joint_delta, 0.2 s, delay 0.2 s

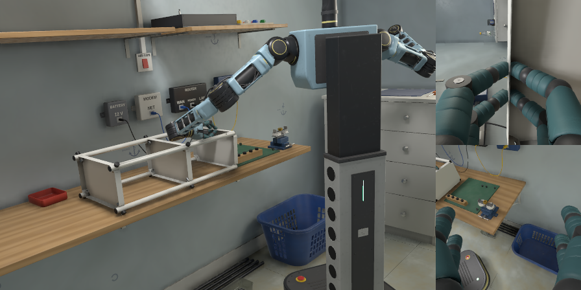R joints -18 62 47 105 -59 84 -136, 424 -380 1241, 47 75 -46, 82 -57 -9, 112, tips 19 -66 131, 19 66 131, -19 66 131, -19 -66 131. L joints -19 56 7 60 -32 91 62, 358 434 981, 45 -88 -14, -7 12 -99, 0, tips 19 7 130, 19 -5 130, -19 -5 130, -19 7 131. Torso joints 824. Base. Camera -1434 938 1346, 93 -27 -23, -30 -95 -8

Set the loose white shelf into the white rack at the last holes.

R500499501500500501500500 L426543542545492459513501t500490496i500516491m500513494r500480490 B500500500
